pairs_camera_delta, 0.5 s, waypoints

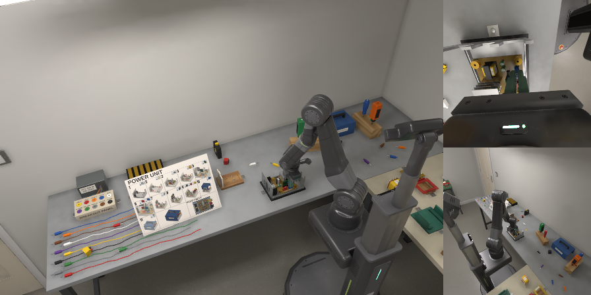R 367 195 1860, 8 74 67, 34 61 -71, 4. Base. Camera 1470, -8 -74 -67

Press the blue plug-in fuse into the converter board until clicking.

position x=+2 y=+8 z=+7 rotation rx=+0.0 ry=+0.0 rz=+0.0 grip=-4 | base forward=+0 left=+0 turn_left=+0.0
